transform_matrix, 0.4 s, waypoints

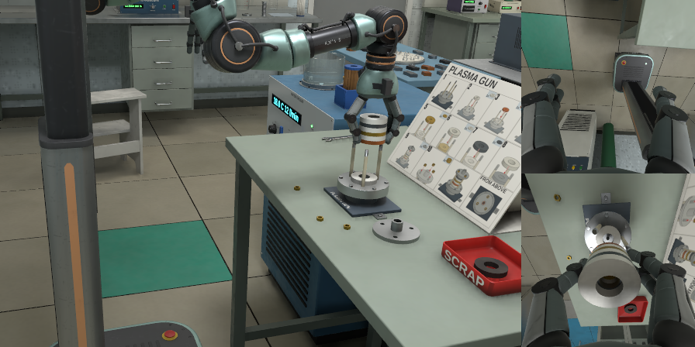R 503 -318 158, 0 0 -100, 100 -2 0, 50, tips 0 -34 145, 12 33 146, -12 33 146. L 276 291 224, 0 0 -100, 0 -100 0, 126, tips 0 75 145, 12 -74 147, -12 -74 147. Base. Camera -148 -1393 554, 32 87 -37, 94 -33 4
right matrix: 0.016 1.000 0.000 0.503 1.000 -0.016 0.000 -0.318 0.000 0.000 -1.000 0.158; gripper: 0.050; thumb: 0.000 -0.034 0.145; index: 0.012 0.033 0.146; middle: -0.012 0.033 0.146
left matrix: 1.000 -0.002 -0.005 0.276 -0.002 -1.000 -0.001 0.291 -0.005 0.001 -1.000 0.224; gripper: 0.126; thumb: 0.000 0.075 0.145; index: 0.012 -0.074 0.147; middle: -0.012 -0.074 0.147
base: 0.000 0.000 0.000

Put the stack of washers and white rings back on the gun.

right matrix: 0.015 1.000 0.000 0.502 1.000 -0.015 0.002 -0.306 0.002 0.000 -1.000 0.160; gripper: 0.035; thumb: 0.000 -0.011 0.139; index: 0.012 0.015 0.142; middle: -0.012 0.015 0.142
left matrix: 1.000 -0.002 -0.005 0.276 -0.002 -1.000 0.000 0.291 -0.005 0.000 -1.000 0.225
